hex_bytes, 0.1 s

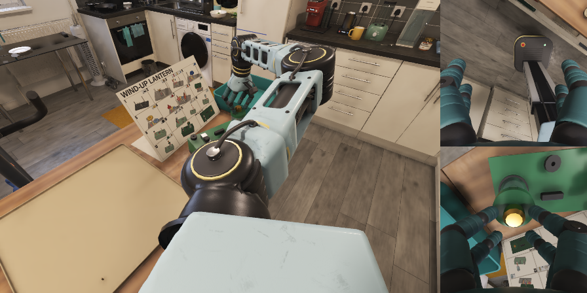R 65 437 681, -5 100 7, -87 0 -49, 35, tips 18 -26 131, 19 26 131, -19 23 130, -19 -23 130. L -303 278 -275, 0 100 0, 12 0 99, 112, tips 19 66 131, 19 -66 131, -19 -66 131, -19 66 131. Base. Head -83 44. Camera 623, 0 69 72, 100 0 0

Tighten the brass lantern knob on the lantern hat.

80281D8017CA7FA53BAFD800800800800800800800800800800800800800800800800800800000800800800800800800800800800800800800800800800800800
